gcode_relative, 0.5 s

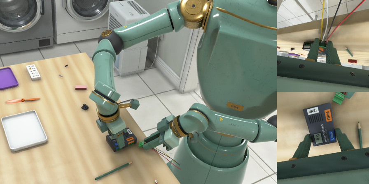R 449 -349 836, -21 16 -96, 60 80 0, 59. L 415 -245 826, 14 -65 -75, 97 22 -1, 19. Camera 1184 -91 1658, -76 -21 -62, -35 93 12

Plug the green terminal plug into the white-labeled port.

T1 G91 G1 X1.4 Y-2.8 Z-0.9 A-0.1 B0.0 C-20.1 S46.5
T2 G91 G1 X-4.9 Y-4.6 Z-0.8 A0.6 B0.1 C2.7 S0.0
